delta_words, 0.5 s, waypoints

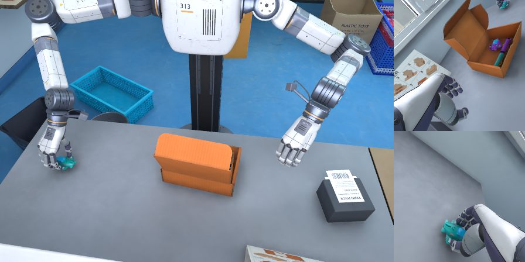R -486 813 614, 0 100 0, -37 0 -93, 41, tips 14 19 124, 21 76 126, 3 75 125, -13 69 122, -28 71 110. L 272 713 555, 0 100 0, 71 0 70, 37, tips 15 -21 124, 21 -73 125, 4 -73 125, -13 -73 122, -27 -76 109. Base. Camera 1608, -1 74 68, 100 1 0

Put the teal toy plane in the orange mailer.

R right 8 up 58 away 2 tipaway 0 close 15t502514497i499490498m500497499r500500500l500500500 L right 0 close 1t500499500i500500500m500500500r500500500l500501500 B500500500
